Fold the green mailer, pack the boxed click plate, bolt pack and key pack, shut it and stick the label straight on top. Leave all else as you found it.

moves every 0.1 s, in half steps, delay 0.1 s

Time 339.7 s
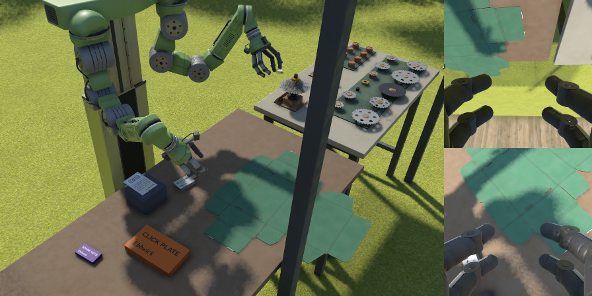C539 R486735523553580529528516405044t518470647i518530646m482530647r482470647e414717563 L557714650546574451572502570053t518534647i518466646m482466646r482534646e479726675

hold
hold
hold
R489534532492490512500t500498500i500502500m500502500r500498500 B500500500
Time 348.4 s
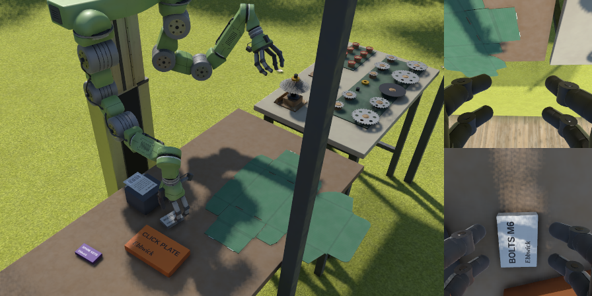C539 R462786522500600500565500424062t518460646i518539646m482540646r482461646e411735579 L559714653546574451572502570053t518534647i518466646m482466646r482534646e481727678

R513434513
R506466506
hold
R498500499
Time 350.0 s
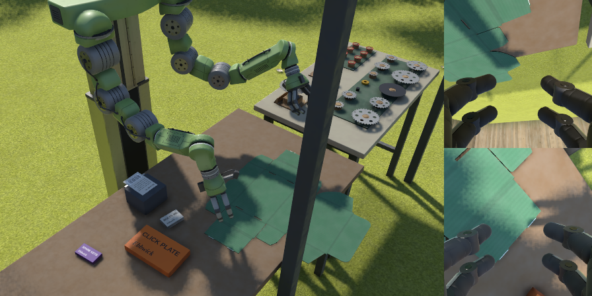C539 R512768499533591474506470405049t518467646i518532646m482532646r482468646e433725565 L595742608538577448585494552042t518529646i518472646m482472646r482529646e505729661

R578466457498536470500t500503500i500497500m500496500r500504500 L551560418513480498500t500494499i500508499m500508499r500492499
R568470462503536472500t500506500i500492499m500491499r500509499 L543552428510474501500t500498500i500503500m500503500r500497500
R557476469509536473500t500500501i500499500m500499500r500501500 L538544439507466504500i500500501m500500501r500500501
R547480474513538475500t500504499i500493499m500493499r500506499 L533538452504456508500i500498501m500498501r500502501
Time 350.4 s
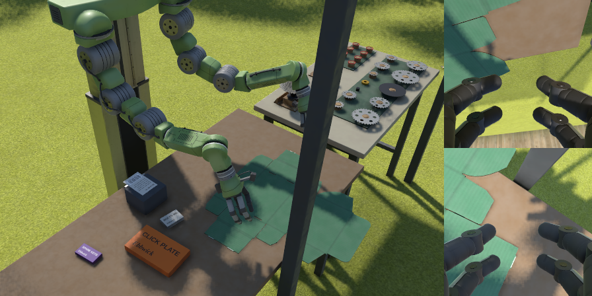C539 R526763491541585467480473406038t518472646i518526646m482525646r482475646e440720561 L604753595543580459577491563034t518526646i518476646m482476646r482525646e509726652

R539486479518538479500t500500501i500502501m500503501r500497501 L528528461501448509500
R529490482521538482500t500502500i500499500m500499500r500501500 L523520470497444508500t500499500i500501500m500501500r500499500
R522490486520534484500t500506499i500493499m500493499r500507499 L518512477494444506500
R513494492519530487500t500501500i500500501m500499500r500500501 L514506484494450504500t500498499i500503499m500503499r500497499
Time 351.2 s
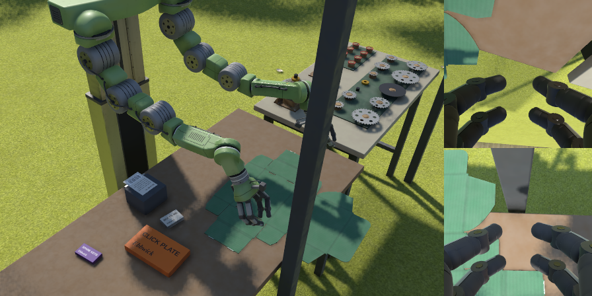C539 R537760485544584468440500420029t518477646i518522646m482522646r482478646e448709555 L613760585552584484529500596026t518522645i518480645m482480645r482520645e515715637

R497498503500500500500
hold
Lt500501500
hold
R495498503
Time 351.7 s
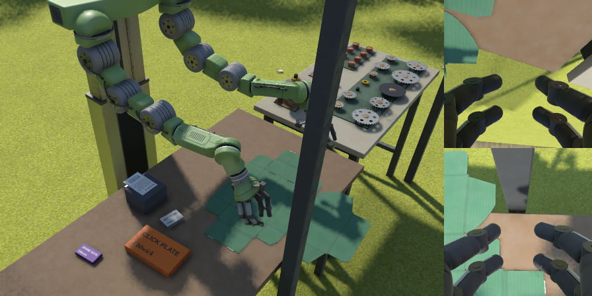C539 R537760485544584468440500420033t518476647i518524647m482524647r482476647e449708555 L613759585552584484529500596033t518524647i518476647m482476647r482524647e515715637

L497498501500498500500
hold
hold
hold
hold
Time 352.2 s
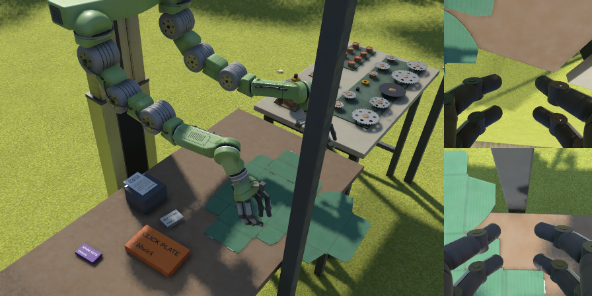C539 R536760485544584468440500420033t518476647i518524647m482524647r482476647e448709555 L613760585552584485528500596033t518524647i518476647m482476647r482524647e515715637

R497508501e503504497 L497506501e503506499
R497522501e503520497 L497522501e503522499
R497540503e503536497 L497540501e503538499
R497550501e503544497 L497552501e503544499
R497556501e503546497 L497556501e503546499
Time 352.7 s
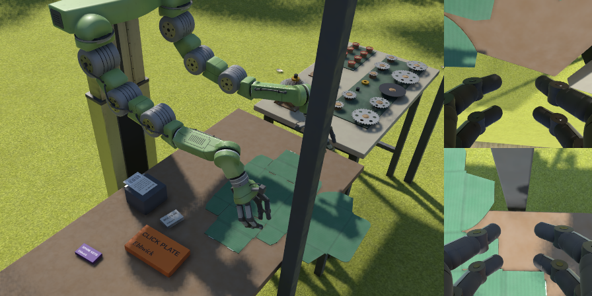C539 R536764485544584468440500420033t518476647i518524647m482524647r482476647e448713555 L613764585552584485528500596033t518524647i518476647m482476647r482524647e515719637

R497550501e503544497 L497552503e503544499
R497544503e503542497 L497544503e503542499
R497536503e503540497 L497534503e503540497
R497522501e503532497 L496522501e503532497
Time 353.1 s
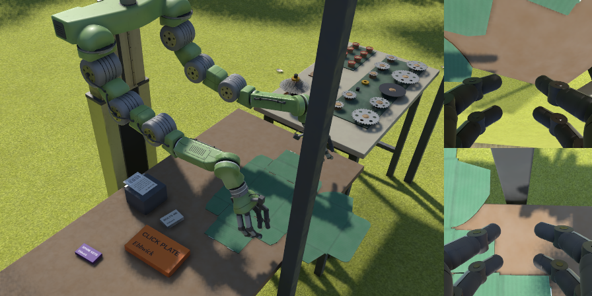C539 R536777485544584468440500420033t518476647i518524647m482524647r482476647e448725555 L613776585552584485528500596033t518524647i518476647m482476647r482524647e515732637

hold
hold
hold
hold
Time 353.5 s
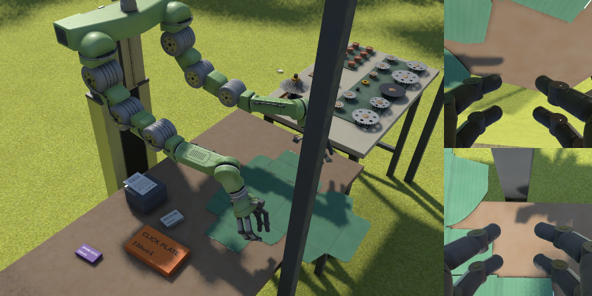C539 R537778485544584467440500420033t518476647i518524647m482524647r482476647e449728555 L613778585552584485528500596033t518524647i518476647m482476647r482524647e515734637

hold
R494528511 L492528504
R489556520 L487556508
R489568521 L484568511500502500500
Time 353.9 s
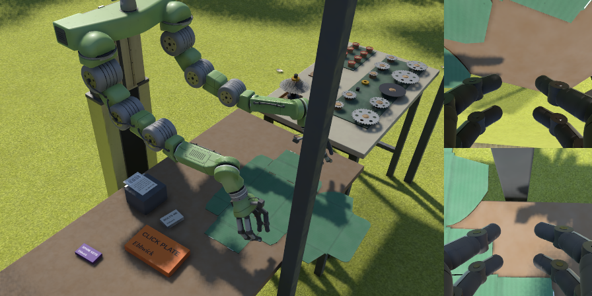C539 R536780486544584467440500420033t518476647i518524647m482524647r482476647e448728555 L613780585552584485528500596033t518524647i518476647m482476647r482524647e515734637

R490558516 L487558508
R494546511 L490546505
R496536507 L493538502
R497524501 L497526501
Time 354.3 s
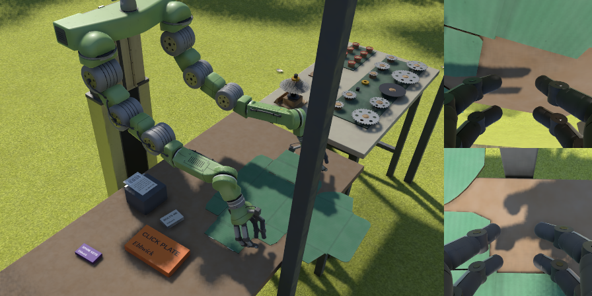C539 R535793489544584468440500420033t518476647i518524647m482524647r482476647e446735557 L610793587552584484529500596033t518524647i518476647m482476647r482524647e512740639

R496518501 L497516501
R496508501 L497508503
Rm500501500
hold
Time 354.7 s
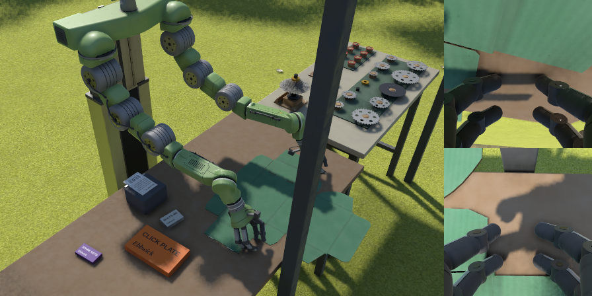C539 R535796489544583467440500420033t518476647i518524647m482524646r482476647e447735557 L610796587553584484529500596033t518524647i518476647m482476647r482524647e512741639

hold
R490506511m500502501 L488504504
R483506520 L480504510
R480504529 L477504518
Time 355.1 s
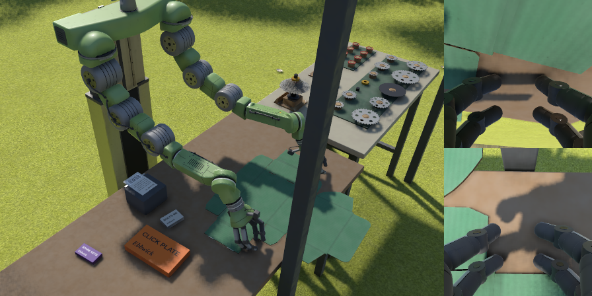C539 R534796490544584467440500420033t518476647i518524647m482524646r482476646e446736558 L609796587552584484529500596033t518524647i518476647m482476647r482524647e512741639

R478504535 L478504526
R478506541502502501500 L483504532
R479506544 L485504537502502501500
R478506552 L485504545
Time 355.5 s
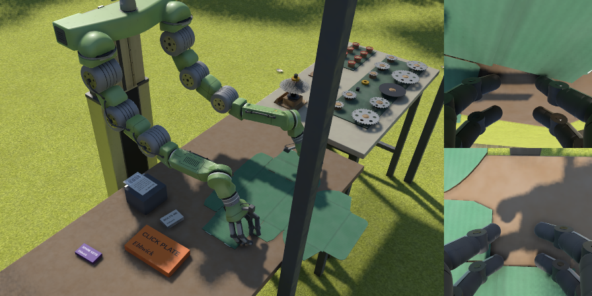C539 R530796497544583467440500420033t518476647i518524647m482526647r482476646e440743565 L606796593552584484529500596034t518524647i518475647m482476647r482524647e507747644

R476506559501502503500 L482504553502502501500t500501500
R472506564m500499500r500498501 L480504559500502500500
R472506564502502501500 L480504559
R472506564502502501500 L480504559502502501500
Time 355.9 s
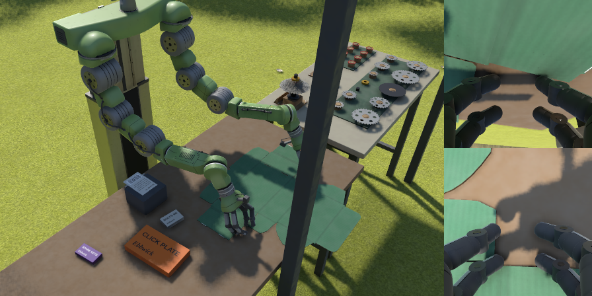C539 R526796508543584467439500421033t518476647i518524647m482526647r482476646e435747571 L603796602552583483531501595034t518524646i518475647m482476647r482524647e503751649

R472506564502504501500 L480504559502504501500
R472506564m500499499 L480504559i500502500
R472506564 L480504559502502501500
R473504562499502502500m500499500r500497500 L480504559502502501500
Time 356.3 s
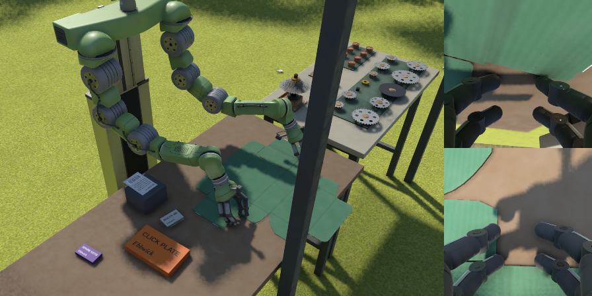C539 R521796520543584466437501422033t518476647i518524647m482525646r482476647e428752579 L599796613552583482532501595034t518525646i518475647m482476647r482524647e498756656

R474504563 L480504559502502501500
R474504563501502503500 L480504559502502501500
R472504564502502501500 L480504559502502501500
R473504562r500497501 L480504559502502501500
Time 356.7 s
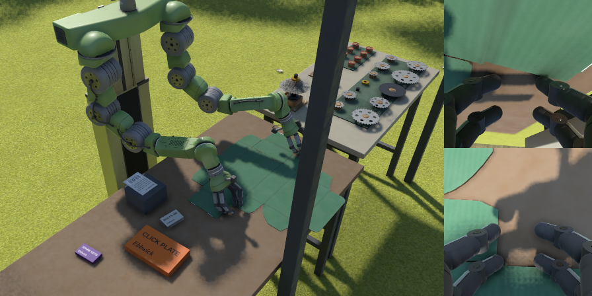C539 R516796533542584465436500423033t518476647i518524647m482524647r482476646e421755586 L595796625552583481534500594034t518525646i518475647m482476647r482524647e492759662

R473504561500502500500 L481504557502502501500
R476504553501504503500 L483504549502502501500i500502500
R481504544e480510516 L486504542502502501500i500502500
R483504539m500501500 L488504536502502501500i500501499
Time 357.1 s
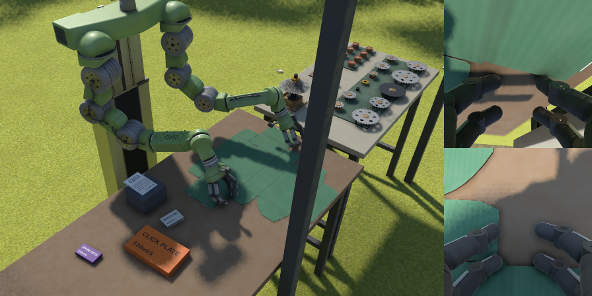C539 R511796545541584465435500424033t518476647i518524647m482524647r482475646e413757593 L592796636552583480535500594033t518525646i518476647m482476647r482524647e487762667

R485504533 L489504532i500501499
R489504521500500500500 L490504522
Rr500498501 Lt501500501
R497504503
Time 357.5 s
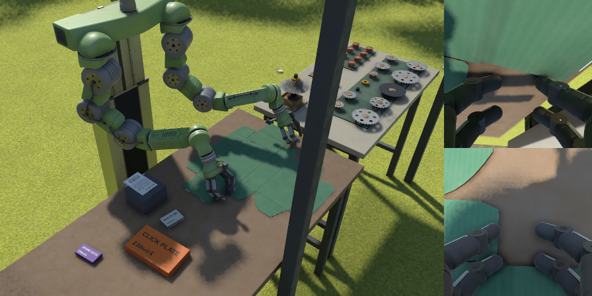C539 R509796549542584464434501425033t518476647i518524647m482525647r482475647e410758594 L591796640552583480536500593032t518524646i518476646m482476647r482524647e485763669

hold
Li500499501 B499500500
Rm500499500 Lt500502501 B493501500
B480501500
Rr500498501 Lt500502500 B466500500
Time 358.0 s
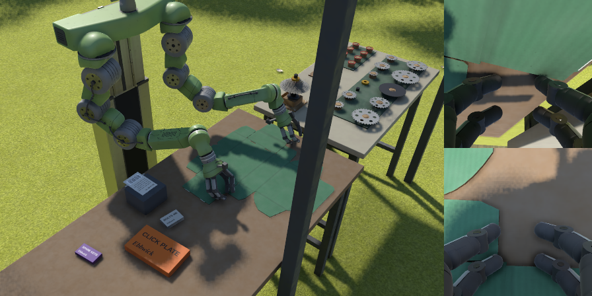C539 R508796550542584465434501425033t518476647i518524647m482525647r482475647e408758597 L590796641552583481536499593032t518524647i518476646m482476647r482524647e483763671

B453500500
B443500501
Lt501501500 B436501501
Rr500499500 B435501501
